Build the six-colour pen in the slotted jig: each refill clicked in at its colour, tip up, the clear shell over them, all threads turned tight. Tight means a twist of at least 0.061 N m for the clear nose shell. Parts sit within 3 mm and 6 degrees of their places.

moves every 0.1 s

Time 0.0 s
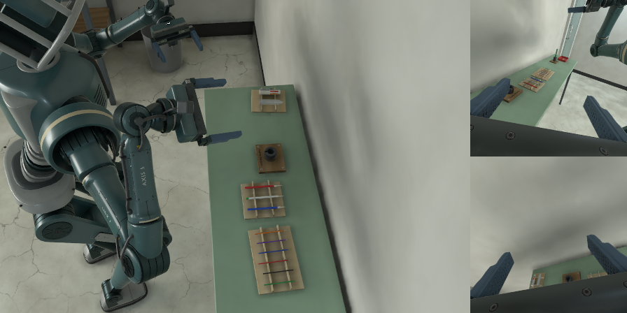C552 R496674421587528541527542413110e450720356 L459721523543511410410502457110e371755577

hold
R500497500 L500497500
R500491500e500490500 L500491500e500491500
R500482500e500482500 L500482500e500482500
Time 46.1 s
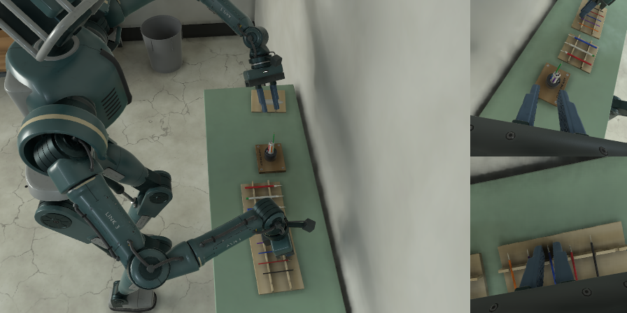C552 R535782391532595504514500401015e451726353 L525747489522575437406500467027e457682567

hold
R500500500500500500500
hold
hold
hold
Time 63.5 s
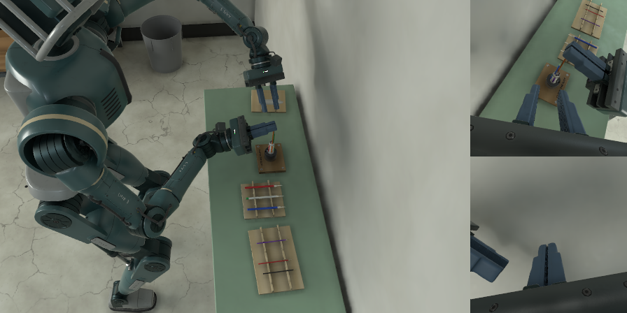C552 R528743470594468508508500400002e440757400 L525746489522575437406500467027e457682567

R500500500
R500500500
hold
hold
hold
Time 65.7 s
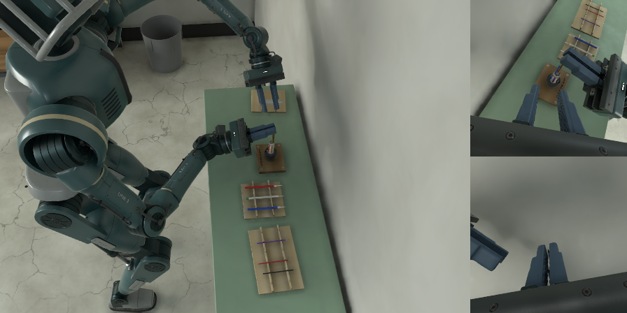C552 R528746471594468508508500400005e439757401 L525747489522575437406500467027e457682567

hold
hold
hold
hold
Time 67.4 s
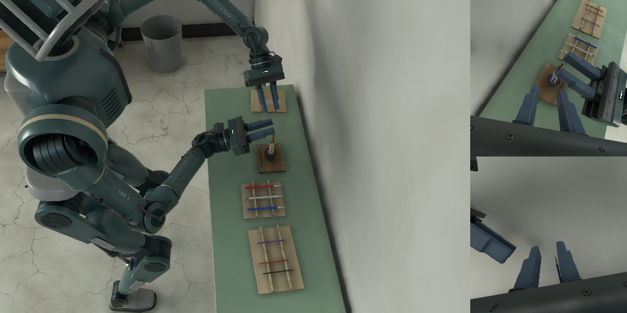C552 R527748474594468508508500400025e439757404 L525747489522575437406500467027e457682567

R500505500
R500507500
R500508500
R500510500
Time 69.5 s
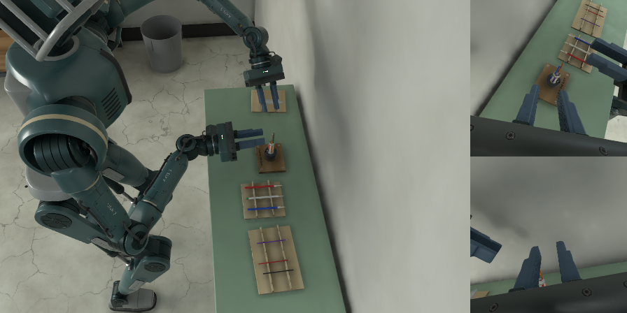C552 R520746460599495511511499401025e428760389 L525746489522575437406500467027e457682567

R514506468497498519500
R514508469497498519500
R514509469497499519500
R514509469497499519500
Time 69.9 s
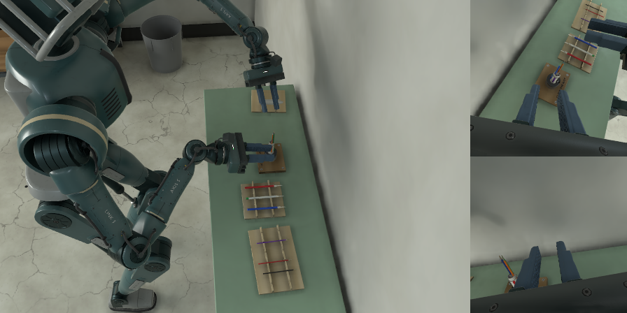C552 R525748449597519513513499401025e433756379 L525747489522575437406500467027e457682567

R512510468497499519500
R510511467498499519500
R508512467498499519500
R506512467497499519500
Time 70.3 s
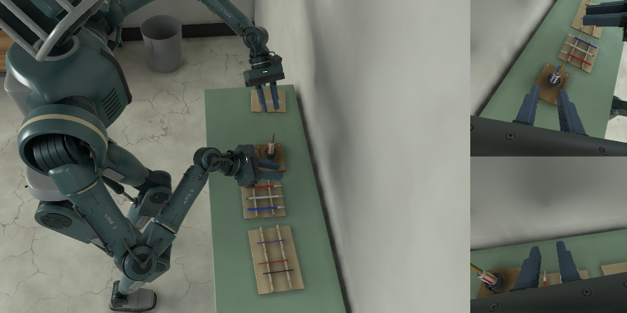C552 R530753434587548513516499401025e439748368 L525746489522575437406500467027e457682567

R503513466497500519500
R501513466497500519500
R499514466497500519500
R498514466497501519500
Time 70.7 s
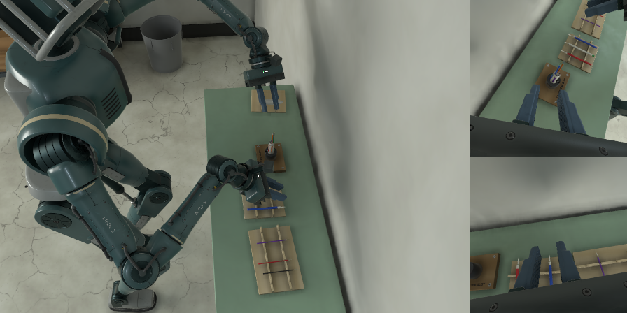C552 R531758419571570511517499401025e443740359 L525746489522575437406500467027e457682567

R497515466497501518500
R497517467497501518500
R498519468497501519500e506491496
R500519470498502519500e508494501
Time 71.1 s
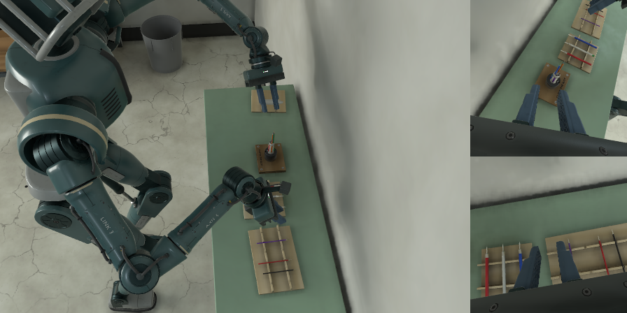C552 R530765406550586507515499401025e445734355 L525746489522575437406500467027e457682567

R502521475498502517500
R504522480498501514500
R504519488498501509500
R504513495
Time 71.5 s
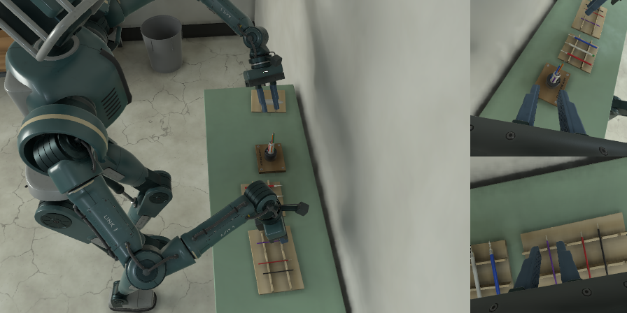C552 R531773397532594505514500401025e449733357 L525747489522575437406500467027e457682567

R502506499500500500500
R501502499
hold
hold
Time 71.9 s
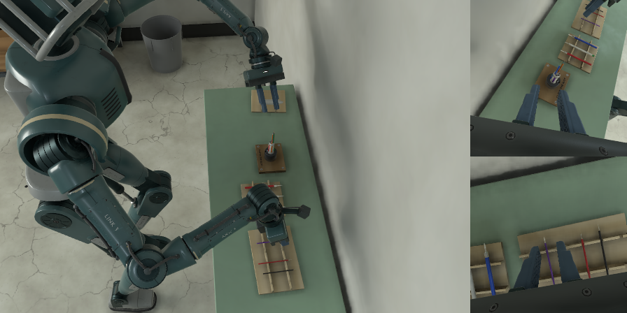C552 R531775397531595505514500401025e449733358 L525746489522575437406500467027e457682567

R503507503500500500490
R505514506
R506516506
R504512503
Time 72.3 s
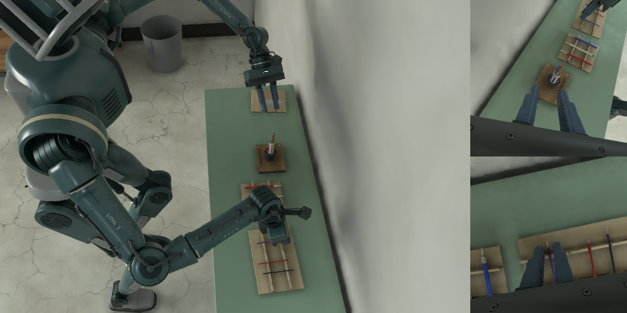C552 R533779399531595505514500401015e450734360 L525747489522575437406500467027e457682567

R503508501
R502506501
hold
hold
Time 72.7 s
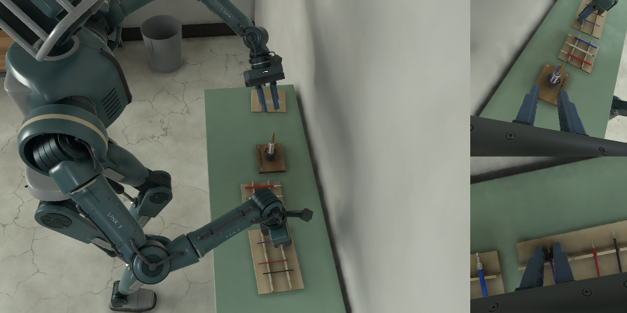C552 R534782399531595505514500401015e450735361 L525747489522575437406500467027e457682567

hold
R500500500500500500485
hold
hold
hold
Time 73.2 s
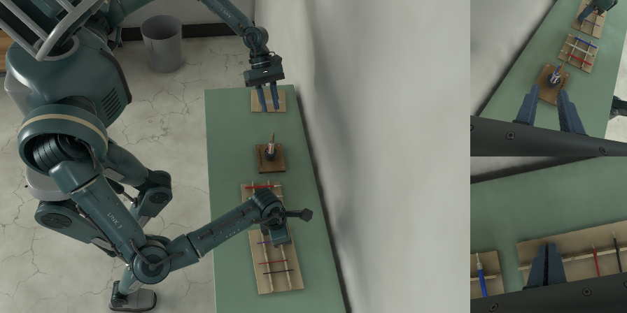C552 R534782399531595505514500401002e450735361 L525747489522575437406500467027e457682567

hold
hold
R500496500
R500490500500500499500
R500480503501500493500
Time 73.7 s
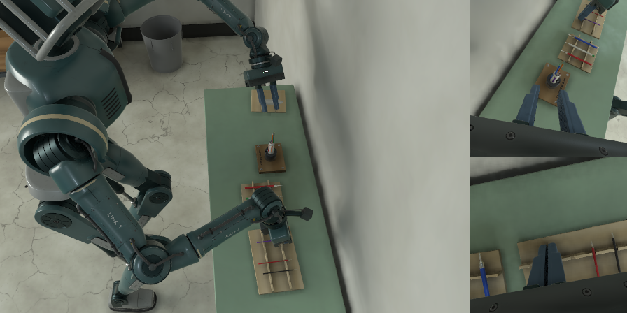C552 R534780399532595505514500401002e450735361 L525747489522575437406500467027e457682567

R500472508501500487500
R498469514502500483500
R496470520502500482500
R494473524502501482500
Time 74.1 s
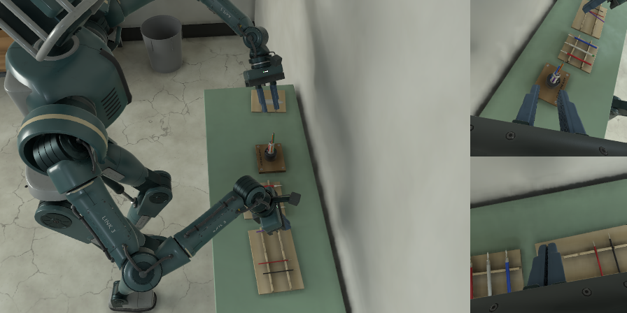C552 R533768404552585506513499401002e445735356 L525746489522575437406500467027e457682567

R493475528503501482500e487512502
R492478530503500481500
R492479530502500481500
R492481531502500482500
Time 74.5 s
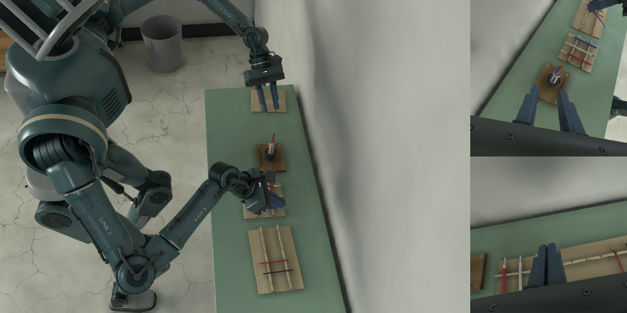C552 R530758416573568508512499401002e440740358 L525747489522575437406500467027e457682567

R492483532502500482500
R492483532502500481500
R491483533502501481500
R491484533502501482500
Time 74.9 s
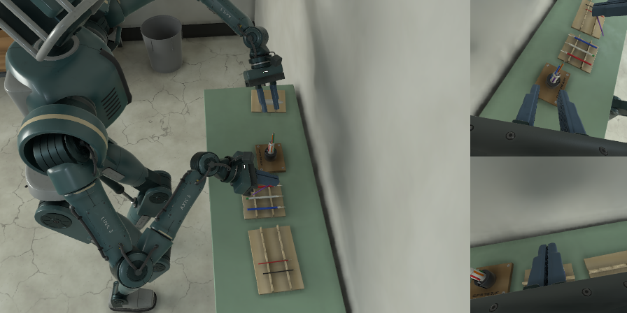C552 R527751429588546509511498401002e437747364 L525747489522575437406500467027e457682567

R491485533502500481500
R492486533502500481500
R492487533503500481500
R492487534503501481500
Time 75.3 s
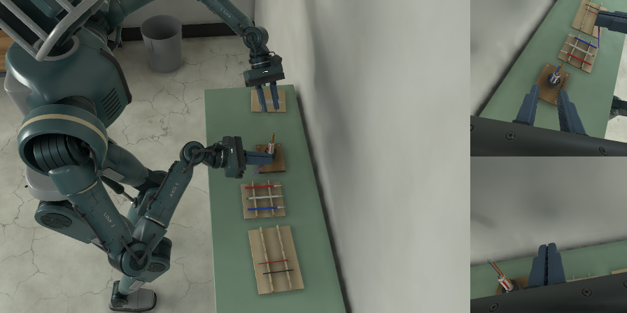C552 R523745443597521510510499401002e433754375 L525746489522575437406500467027e457682567

R492488534502501481500
R493489535502500482500
R494490535502500482500
R496492535502500481500
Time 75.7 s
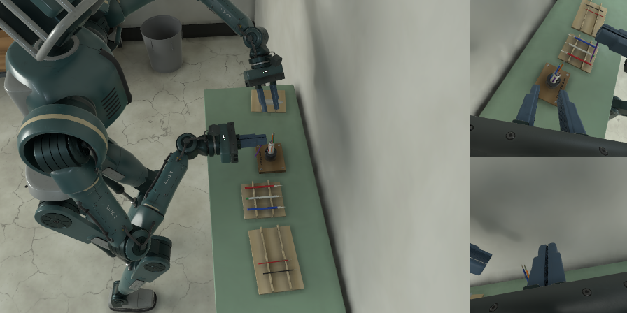C552 R520741456600498509509500400002e431759387 L525747489522575437406500467027e457682567

R499494535501501481500
R505497531501500483500
R509500525501500486500
R511503515501500492500
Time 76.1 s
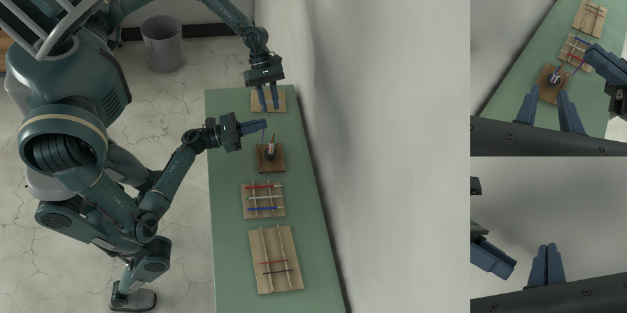C552 R521739470596472508508499400002e435759399 L525747489522575437406500467027e457682567

R510503507
R506502502
hold
hold
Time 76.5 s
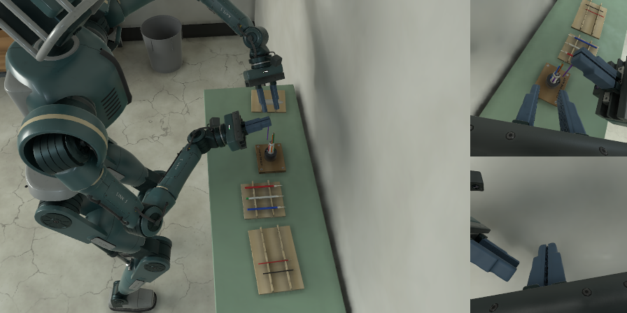C552 R524740473594468508508500400002e437758401 L525746489522575437406500467027e457682567

hold
R501501500
R504501500
R506501501
R506501501
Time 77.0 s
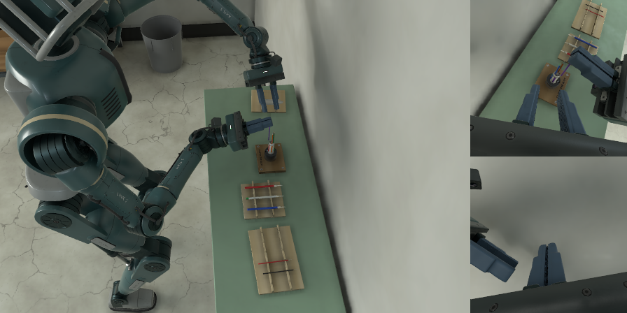C552 R526741473594468508508500400002e438757402 L525747489522575437406500467027e457682567

R505502500
R505502500
R504502500
R502503501
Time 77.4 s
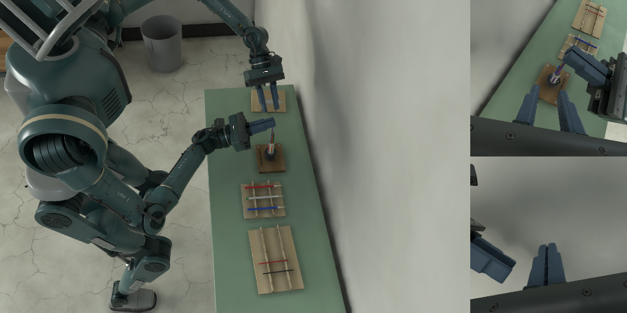C552 R527741473594468508508500400002e439757403 L525747489522575437406500467027e457682567

R500504500
R500505500
R500505500
R500505500
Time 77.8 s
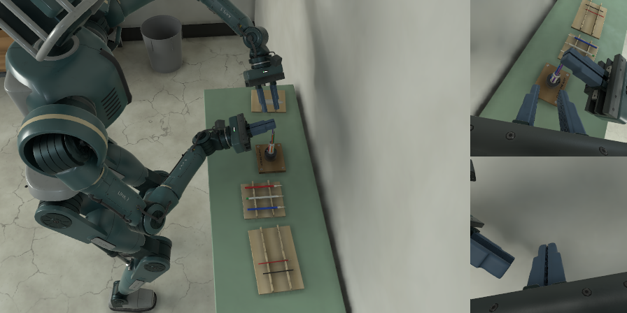C552 R528743473594468508508500400002e439757403 L525747489522575437406500467027e457682567

R500505500
R500505500
R500505500
R500505500500500500523
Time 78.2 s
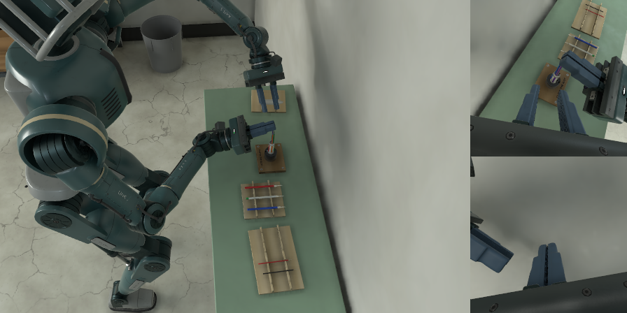C552 R528745473594468508508500400002e439757403 L525747489522575437406500467027e457682567

R500504500
hold
hold
hold
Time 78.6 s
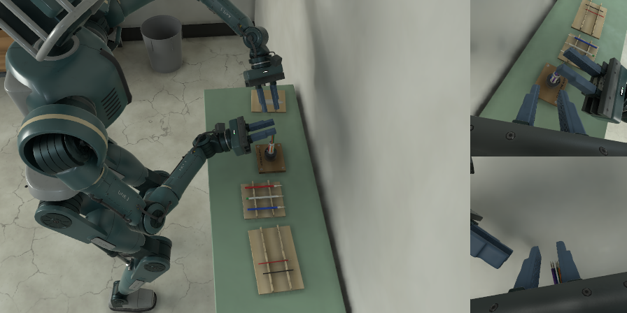C552 R528746473594468508508500400025e439757403 L525747489522575437406500467027e457682567

hold
hold
hold
R499500499
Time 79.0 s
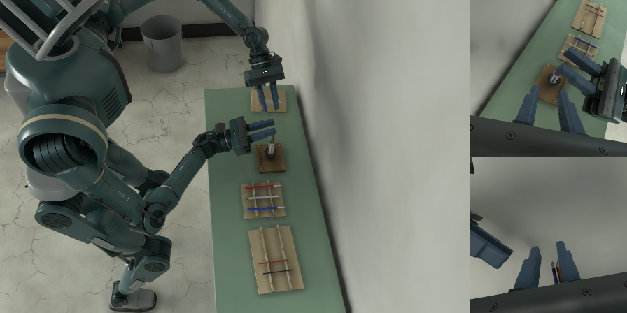C552 R528746473594468508508500400025e439757403 L525747489522575437406500467027e457682567

R499500497
R499500495
R499500494
R499500494
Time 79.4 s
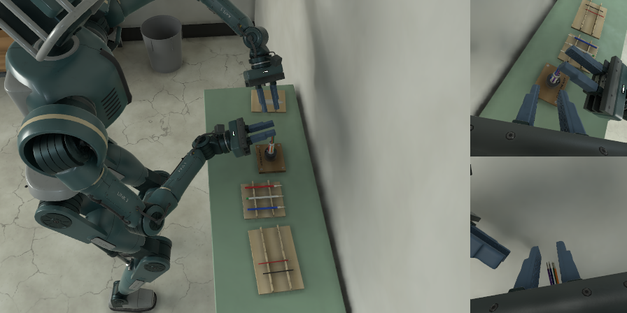C552 R527746472594468508508500400025e438757401 L525747489522575437406500467027e457682567

R499500495
R499502497
R500503499
R500504500
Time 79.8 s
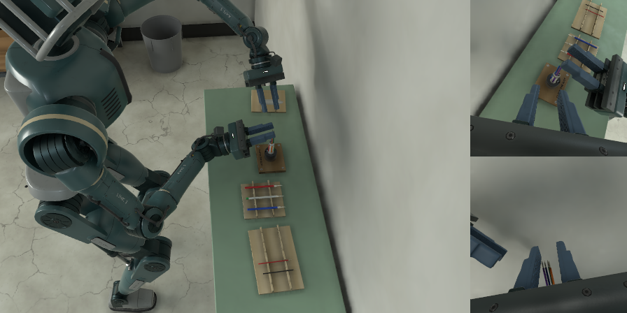C552 R527747470594468508508500400025e438757400 L525747489522575437406500467027e457682567

R500504500
R500505500
R500506500
R500507500
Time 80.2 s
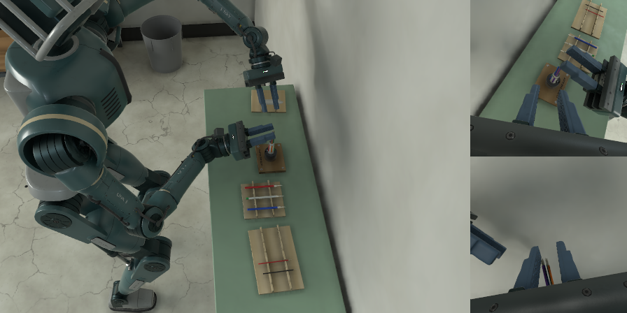C552 R527748470594467508508500400025e438757400 L525746489522575437406500467027e457682567

R500509500
R500511499
R500513499
R500514499
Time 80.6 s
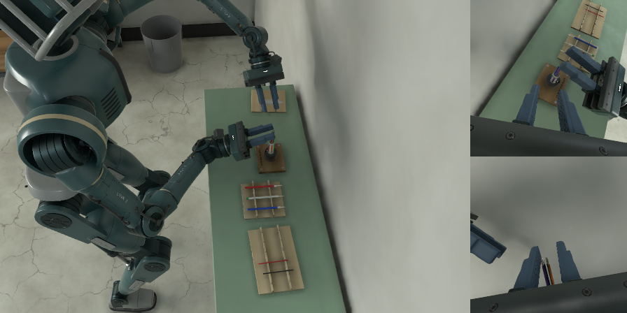C552 R527748470594465507508501400025e438757401 L525746489522575437406500467027e457682567

R501501500499500501500
R501501499499500502500
hold
hold
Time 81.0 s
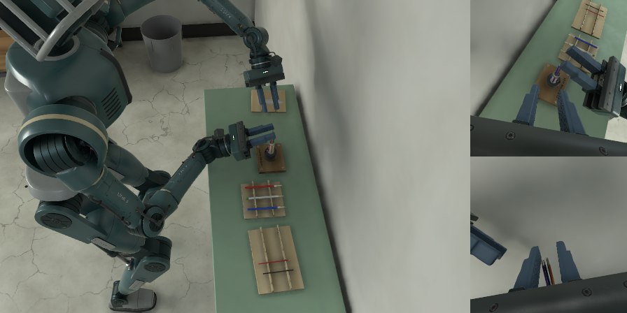C552 R527748470594466508508501400025e438757401 L525747489522575437406500467027e457682567

hold
R500502500499500501500
R496501499499500502500
R486499498
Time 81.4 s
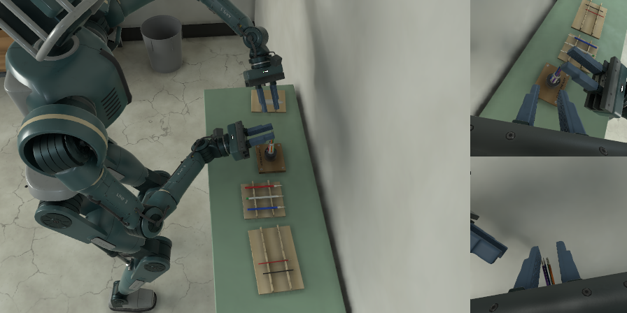C552 R526748470594467508508500400025e438757400 L525746489522575437406500467027e457682567

R479497494499499504500
R479493488498496509500
R485492480498493513500
R493495473497492515500
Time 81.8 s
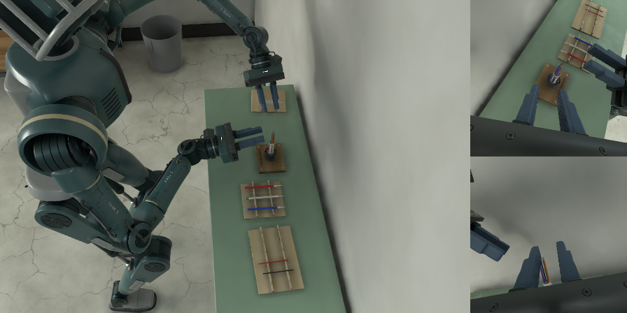C552 R518746464597481515515499401025e430759391 L525746489522575437406500467027e457682567

R500499468497492517500
R505501465496493517500
R508503464496494517500
R511505464495495517500
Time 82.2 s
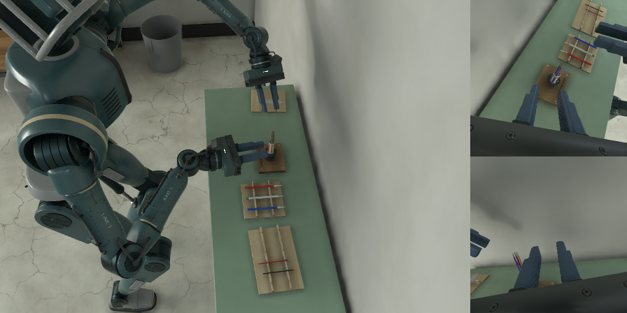C552 R521746449597507525525499403025e429754373 L525746489522575437406500467027e457682567

R512507464495496518500
R512509463495498519500
R511510461495499519500
R510510461494500519500
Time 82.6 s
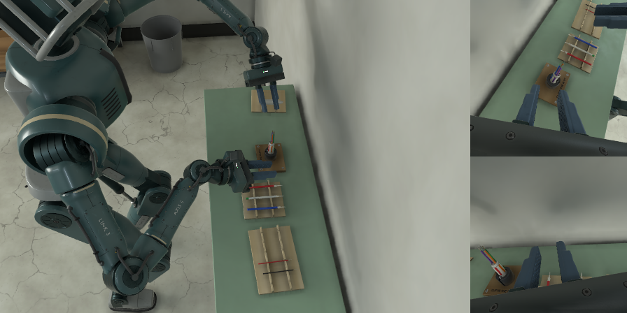C552 R525750433590533527529498404025e436741356 L525747489522575437406500467027e457682567

R510511461494502519500
R508512461495503519500
R506513460495504519500
R505513460496504519500
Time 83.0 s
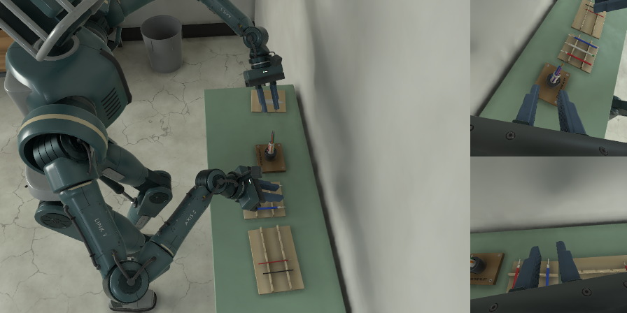C552 R529754417579558520525498403025e440728347 L525746489522575437406500467027e457682567

R504514461496504518500
R503515460496505518500
R502516461496504519500
R502516462496504519500
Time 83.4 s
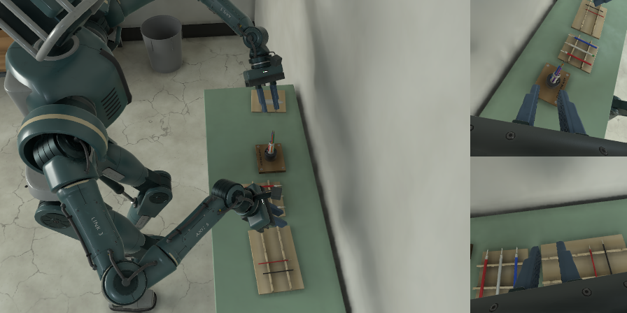C552 R530760400562578512520499402025e441720342 L525746489522575437406500467027e457682567

R503518462496504519500
R504520464497504519500
R504521467498503518500
R505522474498502516500
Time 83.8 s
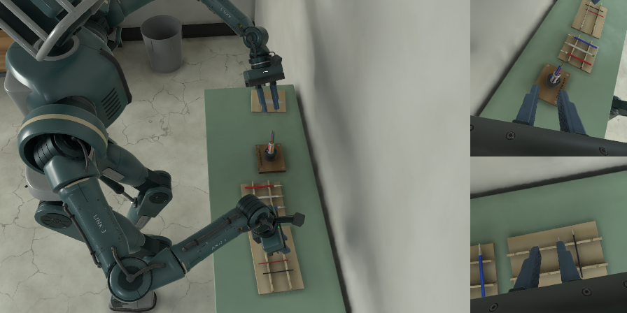C552 R531767388542590507515500401025e445717343 L525747489522575437406500467027e457682567

R506520481498502512500
R506516489
R504511495
R501506499
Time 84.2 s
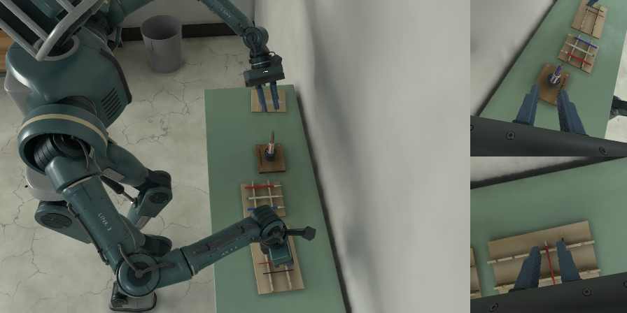C552 R533775382532594505514500401025e448718346 L525746489522575437406500467027e457682567

hold
R500500500
hold
R501503501500500501490
R504509504
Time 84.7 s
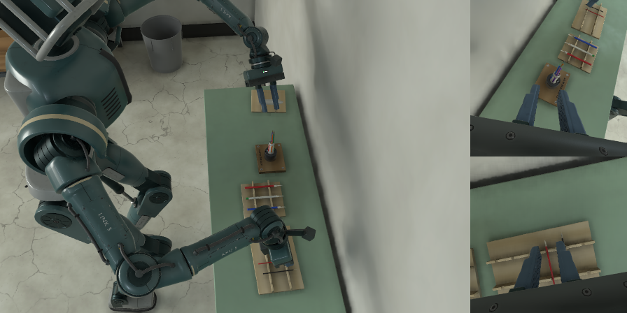C552 R533775382532595505514500401020e448719346 L525746489522575437406500467027e457682567

R505514506500500500500
R505515504
R503511501
R503507500
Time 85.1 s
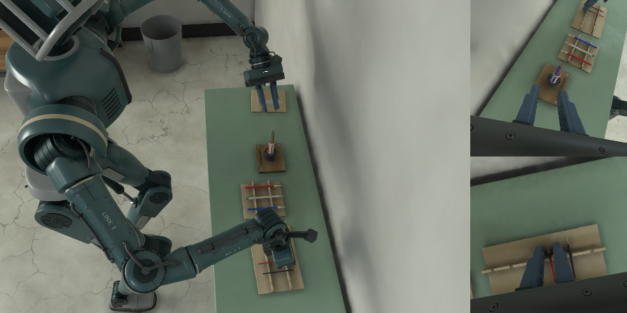C552 R535780384532595505514500401015e450721349 L525747489522575437406500467027e457682567

R502504500
R501502500
hold
R500500500500500500485
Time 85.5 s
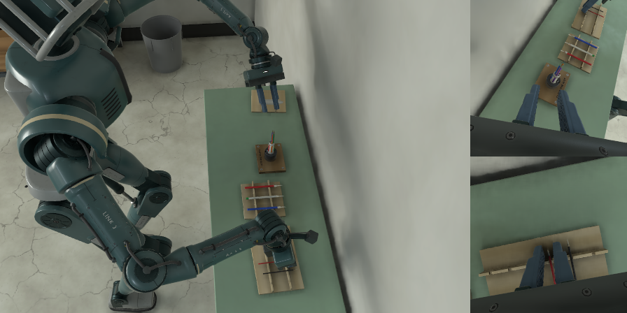C552 R536782384532595505514500401015e450722349 L525747489522575437406500467027e457682567

hold
hold
hold
hold
hold
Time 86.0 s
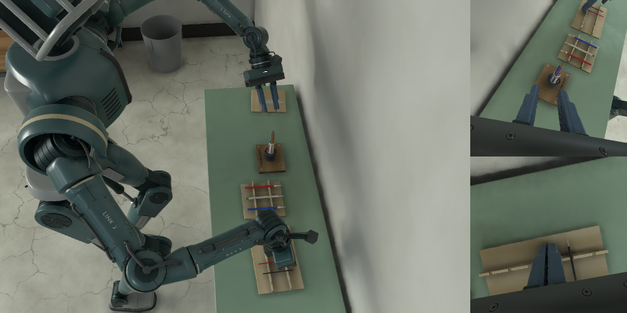C552 R536782384532595505514500401002e450722349 L525747489522575437406500467027e457682567

R500496500
R500491501500500499500
R500480505501500493500
R500471511501500487500
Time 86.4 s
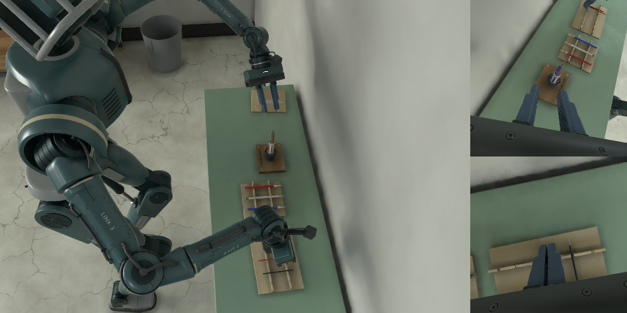C552 R536776385538592505514500401002e449720348 L525747489522575437406500467027e457682567

R499467519502500484500
R497468526503500483500
R497471532503500481500
R496474535502499481500
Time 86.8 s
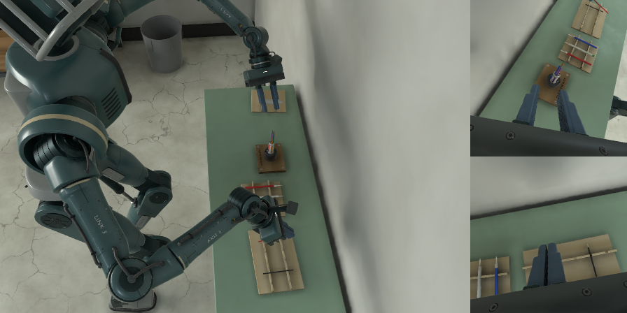C552 R535763396561579508513499401002e444719343 L525746489522575437406500467027e457682567

R496477537502499482500
R496479537503499482500
R495481538503499481500
R494482539503499481500
